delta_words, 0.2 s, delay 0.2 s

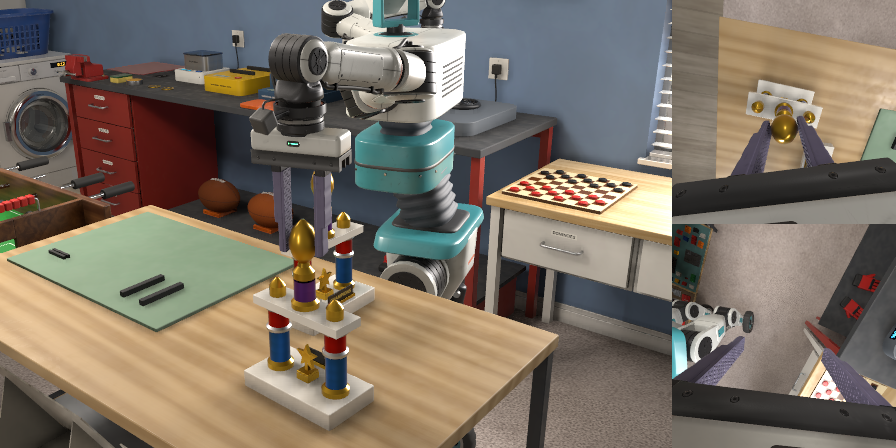R 275 414 2232, 0 100 0, 40 0 92, 128. L -51 399 977, 0 100 0, -93 0 37, 43. Base. Camera 1506, 0 35 94, 100 1 0

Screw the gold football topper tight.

R near 1 tipaway 0 L left 1 down 2 near 1 ccw 1 open 9 B500500500
